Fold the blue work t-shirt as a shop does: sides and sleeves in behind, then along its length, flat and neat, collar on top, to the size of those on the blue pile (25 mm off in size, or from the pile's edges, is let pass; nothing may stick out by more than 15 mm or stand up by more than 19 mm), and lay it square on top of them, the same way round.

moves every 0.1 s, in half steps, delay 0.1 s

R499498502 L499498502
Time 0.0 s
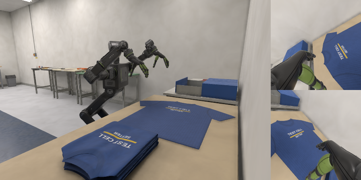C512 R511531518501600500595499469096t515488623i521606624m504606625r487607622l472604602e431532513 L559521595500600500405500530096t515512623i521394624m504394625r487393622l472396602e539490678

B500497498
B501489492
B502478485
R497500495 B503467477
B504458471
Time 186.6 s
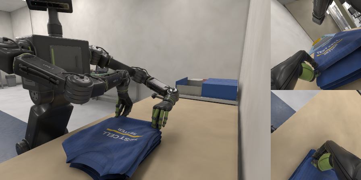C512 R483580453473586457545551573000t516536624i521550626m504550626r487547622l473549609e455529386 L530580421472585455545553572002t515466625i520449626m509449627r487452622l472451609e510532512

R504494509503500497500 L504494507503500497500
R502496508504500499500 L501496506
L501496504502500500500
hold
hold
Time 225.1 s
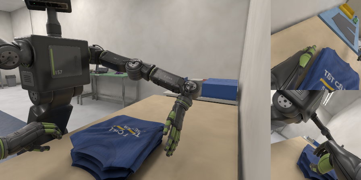C512 R433573373538570560537429560030t515524624i521569626m504569625r487570621l472572609e340531341 L526570393415551514483449584030t555396575i527356597m505346602r483355597l460377585e505518450

L519482543492508492500e548452568
L524480556489512488500
L531478565486514485500
L530484571486516485500
L530484569486516485500
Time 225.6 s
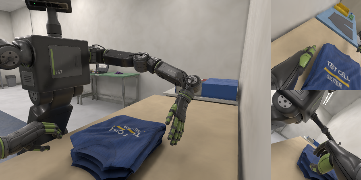C512 R433573373538570560537429560030t515524624i521569626m504569625r487570621l472572609e340531341 L534567407423561517488459590030t555396575i527356597m504346602r483355597l460377585e516505469

L528486569486516485500
L526490570486516485500
L523494568486516485500
L522494565486518485500
L520496565485518483500
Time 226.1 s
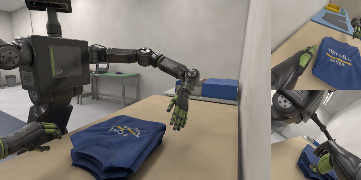C512 R433573373538570560537429560030t515524624i521569626m504569625r487570621l472572609e340531341 L541565423435573519496472596030t555396575i527356597m504346602r483355597l460377585e519501482

L519502567484518483500
L517508570483518482500
L514514573483520482500
L510518572483520482500
L505524571484520483500
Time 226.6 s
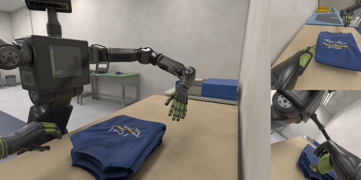C512 R433573373538570560537429560030t515524624i521569626m504569625r487570621l472572609e340531341 L548567442452586517510486598030t555396575i527356597m505346602r483355597l460377585e520499499

L500526568484520483500
L496530565483518482500
L488532559485518481500
L482532550485518481500e482502554
L472532546484518483500e482504552
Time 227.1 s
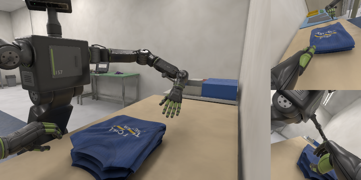C512 R433573373538570560537429560030t515524624i521569626m504569625r487570621l472572609e340531341 L548577461472596510529499596030t555396575i527356597m504346602r483355597l460377585e516501518

L464536546484518485500
L454544548486518485500
L450546548485516483500
L448546546485516483500
L447542542486516485500
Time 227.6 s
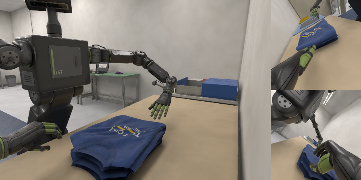C512 R433573373538570560537429560030t515524624i521569626m504569625r487570621l472572609e340532341 L538589473488599499545506589030t555396575i527356597m504346602r483355597l460377585e508504535

L448536531489514488500
L453528512492508494500
L460520496
L468512487
L474506486500500500500
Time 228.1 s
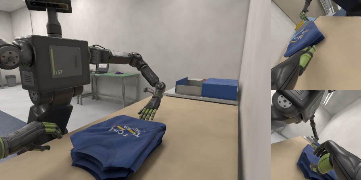C512 R433573373538570560537429560030t515524624i521569626m504569625r487570621l472572609e340532341 L526597477495600492552509585030t555396575i527356597m504346602r483355597l460377585e503506541

L482500486
L488498486
L490498484
L490498484
L490498484
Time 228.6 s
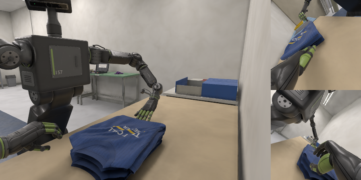C512 R433573373538570560537429560030t515524624i521569626m504569625r487570621l472572609e340532341 L522598473496600492552509585029t555396575i527356597m505348603r483355597l460377585e503506540

L490498486
L491498488
L491498490m499498498
L494496491
L495496495
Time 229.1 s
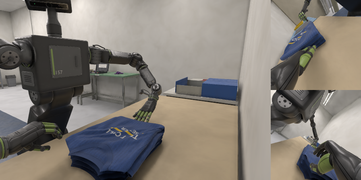C512 R433573373538570560537429560030t515524624i521569626m504569625r487570621l472572609e340532341 L520598470495600493552509585029t555396575i527356597m505348603r483355597l460377585e504506539

Lm500498497
L498498500m500497497
hold
hold
R502490508497500503500t500494500i500506500m500506500r500506500l500506500 L502490501
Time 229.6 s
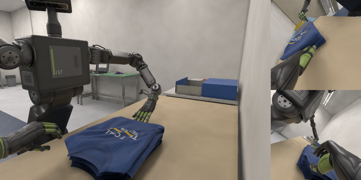C512 R433573373538570560537429560030t515524624i521569626m504569625r487570621l472572609e340532341 L520598469496600493552509585030t555396575i527356597m504346602r483355597l460377585e504506539

R508478516493500504500 L507482504m501499498
R513466526489500507500i500505500 L515472509498500500500
R518460533486500510500 L519466510m500501500
R525464543482500511500 L519462503497500503500m500501501
R530472552480500511500 L520462497
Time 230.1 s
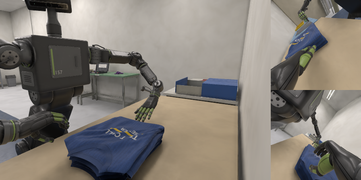C512 R437566381532580551543440568041t515519624i521575626m504575625r487575621l472578609e342525336 L524591471494599491553511584030t555396575i527356597m504346601r483355597l460377585e503504541

R533480558480500511500 L520462489498500500500e508486492
R536486561480500511500 L516464480498500500500
R537490565480498511500 L512466474497500503500
R537492567480498511500 L511468470
R540492568481500513500 L512468466498500500500
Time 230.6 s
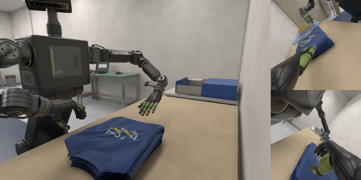C512 R446563395522590536547457577042t515519624i521575626m504575625r487575621l472578609e354531333 L528582466493599489552513584030t555396575i527356597m505347602r483355597l460377585e505502539

R542492568481502513500 L510472465496500501500
R542494568480502511500 L509474463
R541494566480500511500 L509474463496500501500
R539494566480500511500 L509476461
R539496566480500511500 L507480461499500502500
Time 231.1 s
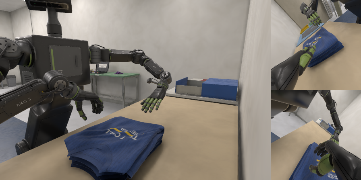C512 R459562415510598517552481583042t515519624i521575626m504575625r487575621l472578609e393548338 L531575454492599486552517584030t555396575i527356597m505347602r483355597l460377585e509500533

R539500565482500511500 L507482461499500502500
R538502563484500508500 L506482459498500500500
R536506563485500508500 L504482458498500500500
R536508563485500508500 L501484456498500500500
R536510563485500508500 L501486454
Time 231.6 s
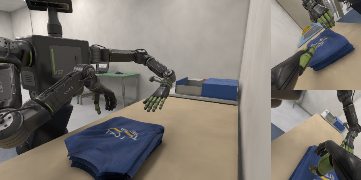C512 R469563431501600502553498585042t515519624i521575626m504575625r487575621l472578609e418550350 L533571444490598484552519583030t555396575i527356597m505347602r483355597l460377585e512500526

R538514563485500508500 L503486454498500500500
R538516563485500508500 L502486452
R536518561485500508500 L500488451498500500500
R531518552487500507500e551476555 L499490455
R526514545491500504500e545466540 L499494461
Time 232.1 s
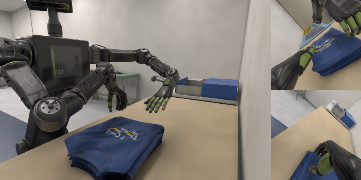C512 R481569448491599487552516584042t515519624i521575626m504575625r487575621l472578609e441545371 L534568430489598483552520583030t555396575i527356597m505347602r483355597l460377585e517500515

R519510534493500504500e536468528 L497494470
R512508522494500501500e524476521 L497496480498500500500
R505502511498500500500e511488510 L498496490
hold
R498498499
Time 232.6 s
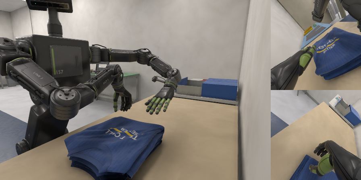C512 R484571454489598482551521583042t515519624i521575626m504575625r487575621l472578609e447539376 L535567425488598482552521583030t555396575i527356597m505347602r483355597l460377585e518500511

hold
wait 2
L498498499
R497498497 L497498497
hold
hold
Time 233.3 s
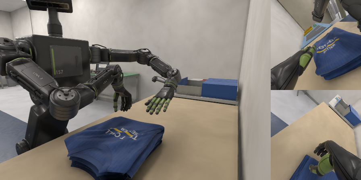C512 R484571453489598482552521583042t515519624i521575626m504575625r487575621l472578609e447540376 L535567425488598482552521583030t555396575i527356597m505347602r483355597l460377585e518500511

R496498499
hold
Lt503502501i499502502m500500501
Lt519519511i498510510m500506506r500502502l500500501
Lt521547530i496521519m500518515r502511511l502502503
Lt500575544i496529522m499533520r503517515l505508510
Lt456589539i496528517m499532515r504532520l509515514
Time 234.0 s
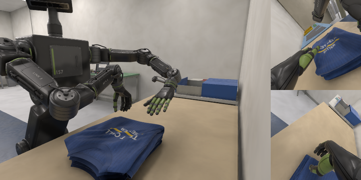C512 R484571453489598482551521583042t515519624i521575626m504575625r487575621l472578609e446540375 L535567425489598482552521583046t576425594i524371611m505359613r484362604l461379587e518500511

Lt445571521m500525509l509516513
Lt459541504m500515503r502518507l506510508
Lt482519497i500502501m500509501r501507502
Lt492507498m500504500
Lt493503499
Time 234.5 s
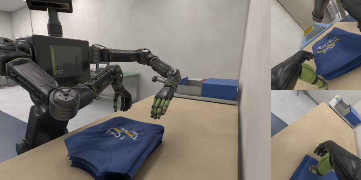C512 R484571453489598482551521583042t515519624i521575626m504575625r487575621l472578609e446540375 L535567425489598482552521583096t521511624i521394624m504393625r487392621l471396602e518500511

Lt495489501i500512501m500512500r500513500l501509505
R500500498e505490495 L496500499
R501502498e508484492 L497502497t499486501i500513500m500512500r500512500
R503504497e506484492 L497506497t500492500i500512500m500512500r500512500l501510503
R503504495e506486492 L497508497i500513500m500512500r500513500l500511502
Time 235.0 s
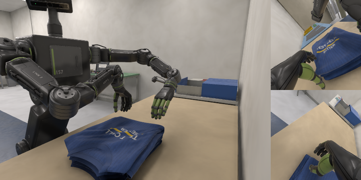C512 R485571453489598482551521583042t515519624i521575626m504575625r487575621l472578609e448537374 L534568425488598482552521583077t515500625i521409625m504407625r488407621l472405607e518501510

R505506495e506486492 L497510495i500513500m500512500r500512500l500512501
R505508495e504486493 L497512495t500498498i500505500m500511500r500506500l500510500
R505506495e505486495 L497512495t500490500i500505500m500505500r500505500l500504500
R505508495e505488495 L497512497t500488500m500504500r500504500l500503500
R503508497e505488495 L497510497t500494500i500501500m500501500
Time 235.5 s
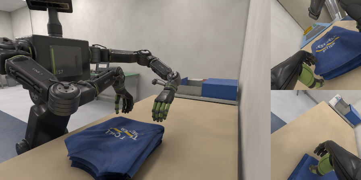C512 R487574452489598482551521583042t515519624i521575626m504575625r487575621l472578609e449534372 L534572423488598482552521583053t515490625i521423625m504423625r488422621l473421609e518503509

R501508498e505486497 L497510497t500494499i500505499m500504499
R500508498e503488495 L497512497t500496500i500501500m500501500
R499508496e501494496 L495512497t500491499i500504500m500503500
R500508498 L495512497t501482497i500508499m500504499
R498508499 L496512499t500501500i500499500m500499500
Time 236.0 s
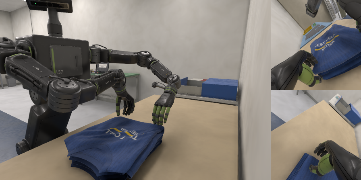C512 R488577451489598482551521583042t515519624i521575626m504575625r487575621l472578609e449531371 L534576423488598482552521583037t515479624i521427625m504426625r488424622l473422609e518505507

R498508500 L498512499t500506501
R498510500 L498512499i500494501
R498510500 L497512497
R496510499 L495510497
R496508499 L496510499
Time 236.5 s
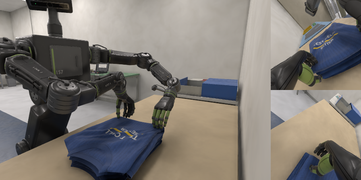C512 R488579452489598482551521583042t515518624i521575626m504575625r487575621l472578609e449533371 L534579422488598482552521583041t515481624i521425625m504425625r488424622l473422609e518507506

R498506499 L496508499
R498504499 L498504499
L498500500
R496500501
hold
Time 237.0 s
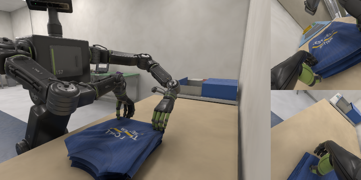C512 R488581451489598482551521583042t515518624i521575626m504575625r487575621l472578609e448534371 L534582422488598482552521583042t515482624i521425625m504425625r488424622l473422609e518508506

hold
L498498499
R498500499 L498500499
R498504499 L498504499
R498506499 L498506500
R498506499 L496508501
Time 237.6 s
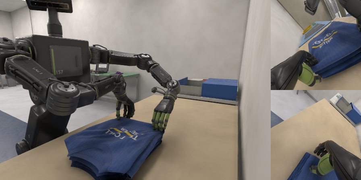C512 R488582451489598482551521583042t515518624i521575626m504575625r487575621l472578609e448534371 L534582422489598482552521583042t515482624i521425625m504425625r488424622l473422609e518508505

R498506499 L496506499
hold
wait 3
R498502499t500501500
R498504499
Lm500499501
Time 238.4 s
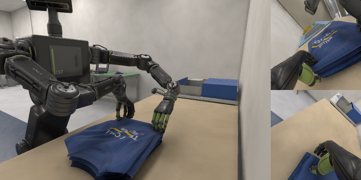C512 R488583451489598482551521583042t515518624i521575626m504575625r487575621l472578609e448534371 L534583422489598482552522583042t515482624i521425625m504425625r488424622l473422609e518509505

hold
hold
R497502495496500501500t500506500i500494500m500495500r500495500l501494500 L495502497498500500500t500495500i500505500m500505500r500505500l500505500
R494502491495500503500 L494502493495500503500
R494502491493502504500i500494500m500495500r500495500l500494500 L494502493493500504500t500495500i500505500m500505500r500505500l500505500
R494502493493500504500t500505500i500494500m500495500r500495500l500495500 L495502495493500504500t500496500i500505500m500504500r500505500l500505500
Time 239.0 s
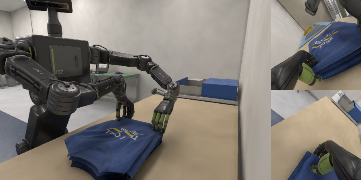C512 R487583451487597479551524582034t515522624i521570626m504571625r487571621l473573609e449534372 L533583421487597479551525582033t515478624i521429625m504429625r488428621l472427609e518510505

R494502493495500503500t500504500i500494500m500495500r500495500l500495500 L495500495495500503500t500496500i500505500m500504500r500505500l500505500
R494502491497500503500t500504500i500493500m500494500r500495500l500495500 L495500495497500503500t500496500i500505500m500504501r500505500l500505500
R493500489497500503500t500506500i500493500m500494500r500495500l500495500 L492500494t500496500i500505500m500504501r500505500l500505500
R493500489i500492499m500493499r500495500l500495500 L492498494t500496500i500506500m500504500r500505500l500505500
R494500491t500507499i500491499m500493499r500495500l500495500 L493498496t500495500i500506500m500505500r500505500l500505500
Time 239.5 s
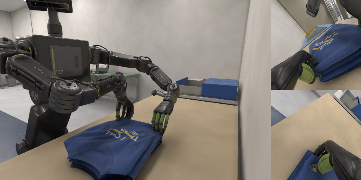C512 R487583449484596475550529581026t515524625i521563626m504566626r487564621l472565609e449533373 L533583420484595474551530581022t516472624i521436626m504436625r488436622l472434609e518512505

R494500491t500508499i500491499m500493499r500495500l500495500 L495500495i500506500m500505500r500505500l500505500
R494498491i500491499m500494500r500495500l500495500 L495498495t499495500i500507499m500505500r500505500l500505500
R494498493t500507500i500492499m500495500r500495500l500495500 L495498495t499495500i500508499m500505500r500505500l500505500
R495498495t500501500i500493499m500495500r500495500l500495500 L495498495t499494499i500507499m500505500r500505500l500505500
R495498495i500492499m500494500r500495500l500495500 Lt500492499i500506500m500505500r500506500l501505500
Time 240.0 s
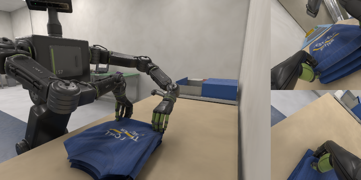C512 R486583448484596475550529581012t515528625i522554626m503556626r487555622l472556609e449532371 L532582418484595475551530581010t515469625i521444626m504443626r488444622l472443609e518512505

R497498495i499493498m501494500r500495500l501495500 L495500497t500493499i500506499m500506499r500506500l501506500
R497498495m501494499r500495500l501495500 L495498497t499497499i500508498m500506499r500506499l500506500
Rt501506499i500498499r501495500l500496500 Li500508498m500506500r500506499l500505500
Rt502520496i499494498m500496498l500497500 Lm500505500
Rt503532489i499488494m500494496 Lm500506500
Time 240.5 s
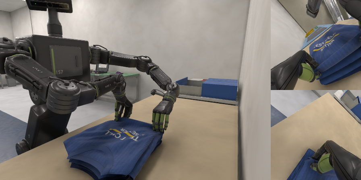C512 R485582447484596475550529581009t514525625i521547625m504550626r487549622l472550609e449532371 L531582418484595475551530581007t516471626i522449626m504448626r487450622l472451610e518512505

Rt505540484i498482491m501491495 Lt500486497i499505498m500503498
Lt502472491i498511495m500506496
Lt503461484i497517492m501509494
Rm499490495r500498499 Lt504461483i497519491
hold
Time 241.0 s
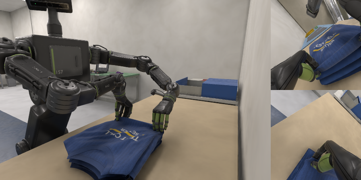C512 R486582447484596475550530581005t515530625i520549625m505551626r488549622l472549609e449532371 L531582418484595475551530581003t516468625i522450626m504449625r487452622l472451609e518512505

Rt504537484
Rm502489494 Lm500510495
R496498499m502489495 L496500499
R495494497502500500500 L495496497502500500500
R495488495 L495490497t504462483
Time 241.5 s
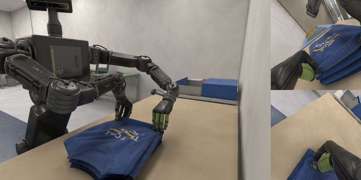C512 R485582447484596475550530581004t515530625i521549625m504550626r487548622l472549609e449532371 L531582418484595475551530581003t515467625i522450626m503449625r487452622l472451609e518512505

R494480493503500497500 L494482493503500497500m502510495
R492474494t504538484 L492476492
R490470492503500497500 L491470490503500497500
R489468490503500497500 L491466490503500497500i497521490
R491468490503500497500m503489494 L489466490503498497500
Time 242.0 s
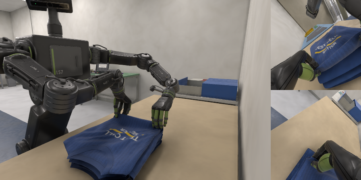C512 R484576446486597478551526582004t515531625i521549625m502550626r487548622l472549609e448531367 L530576416486596478551526582002t516467625i522449626m504449626r487452622l472451609e519508505

R491468488504500499500 L489468490504498499500e503472495
R489468488504502499500 L489470488504500499500
R489470488 L488470484503502497500
R488472486501500498500 L488470484503500497500
R488470484503500497500 L488470486504500499500
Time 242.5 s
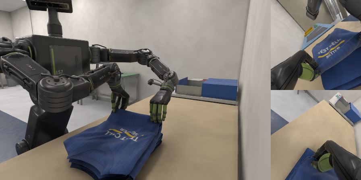C512 R482567442488597481552523583004t515531625i521549625m501550626r487548622l472549609e447528362 L528568413488597481551522583002t516467625i522449626m504449626r487452622l472451609e519499503

R488470484504500499500 L486470485504500499500
R487472483504500499500 L485470483503500497500
R485472481503500497500 L487470483503500497500
R485474483 L487472483
R488476484502500500500e493486481 L486476485501500498500
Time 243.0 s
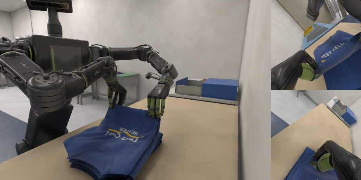C512 R479560438490598484552519583004t515531625i521549625m501550626r487548622l472549609e444525356 L525560408490598484552519583002t516467625i522449626m504449626r487452622l472451609e520494501

R491482488502500500500e494488483 L489482488501500498500
R492486492 L492486492502500500500
R492490494502500500500 L494490493502500500500
L495494497
hold
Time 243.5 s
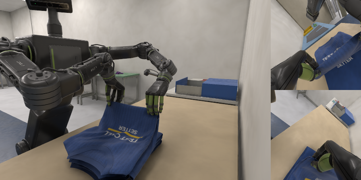C512 R477557436490598486552517583004t515531625i521550625m501550626r487548622l472549609e443523353 L523557406491598485552518584002t516467625i521449626m504449626r487452622l472451609e519492499

hold
hold
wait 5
R495490495500500498500 L495490495
R491480488501500498500 L491480490502500500500
R487470483 L487468483503500497500
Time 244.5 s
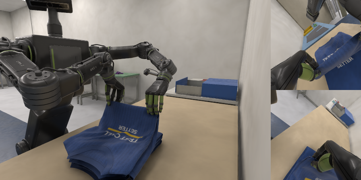C512 R477555435491599486552517584004t515531625i521550625m501550626r487548622l472549609e442523352 L523555405491598485552517584002t516467625i521449626m504449625r487452622l472451609e519490498

R484462477503500497500 L484460479503500497500
R484450475505500497500 L484450477503500497500
R484444475 L484444477505500497500
R484442479503500497500 L485442481505500497500
R487440483505500497500 L488442484505500497500
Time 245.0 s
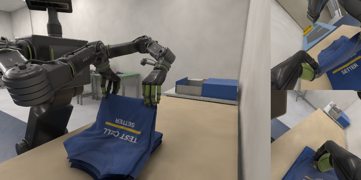C512 R473544429493599489552513584004t515531625i521550625m501550626r487548622l472549609e440518347 L520544400493599489552513584002t516467625i521449626m504449625r487452622l472451609e519483495

R491440488505500497500 L491440490505500497500
R494440493505500497500 L494438493505500497500
R498438499 L498436499505500497500
R500436502504500499500 L500434502505500497500
R502432508505500497500 L501432506505500497500
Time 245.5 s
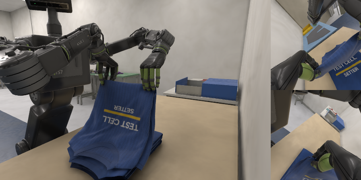C512 R472526427496600494552507585004t515531625i521550625m501550626r487548622l472549609e440509345 L519526398496600494553507585002t516467625i521449626m504449625r487452622l472451609e515471492

R504430509505500497500 L502430508505500497500
R505430511505500497500 L503430512
R505434513 L505434513503500497500
R506444515503500497500 L508444515505500497500
R508452516505500497500 L508452516507500496500
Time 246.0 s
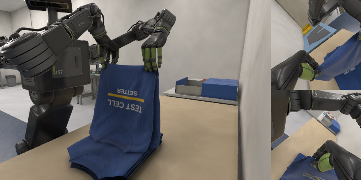C512 R474508431499600498552502585004t515531625i521550625m501550626r487548622l472549609e444498348 L521508402499600498553502585002t516467625i521450626m504449625r487452622l472451609e512463492

R511462520507502496500 L511460520507500496500
R515468527509502494500 L515466525509500494500
R521472536511500493500 L519472536511500493500
R526474545511500493500 L524474546511500493500e492484508
R530478552511500493500 L530478554511500493500e491486515
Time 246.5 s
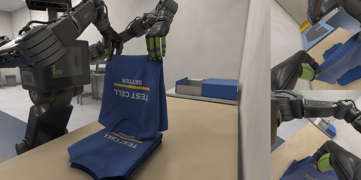C512 R479500438503600506553494585004t515531625i521550626m501550626r487548622l472549609e447495353 L525500409504600505553493585002t516467625i521450626m504450625r487452622l472451609e510459493

R532482556510500491500 L532480556511500493500
R532486554510500491500 L532486556511500495500
R530490552511500493500e513484526 L530490552511500495500
R527494551511502493500e507468519 L529494550509500494500
R527496549509502494500i498479490e504464517 L526496547509500494500
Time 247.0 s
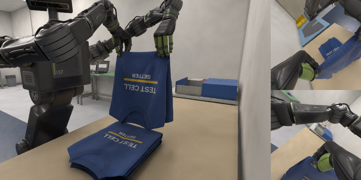C512 R489497454509599515552483584004t515532625i521550626m501550627r487548622l472549609e453492362 L535497425509599515552483584002t516467625i521450626m504450625r487452622l472451609e508457498

R527498549509500496500e502460518 L527496549509500494500
R526500547509500496500e500456518 L527498549509500496500
R526500547509500494500e501460522 L527500549509500496500
R527500549509500494500e503464528 L527500549509500494500
R523500544507502494500e503470528 L523500544507500494500
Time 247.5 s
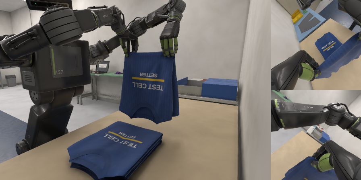C512 R499497469514596523551474582004t515532625i521550626m501551627r487548622l472549609e454479370 L545497441514596523551473582002t516467625i521450626m504450625r487452622l472451609e508458504

R519500534507502496500e502474526 L519500536505500497500
R515500525505500497500e503484520 L513500528505500497500
R508500516503500497500e501490514 L508500516
R502498508 L502498508
L499498502502500500500
